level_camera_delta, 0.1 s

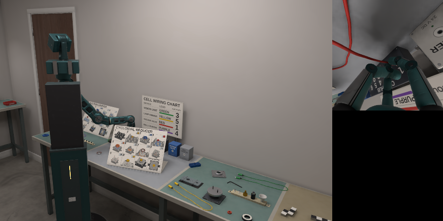R -184 896 2087, 50 79 35, 35 -56 75, 12, tips 0 22 124, 9 5 152, -9 5 152. Base. Camera 1805, 1 28 96, 100 -3 0

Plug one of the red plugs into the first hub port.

R504500507501499499501t500500501i500500499m498501499
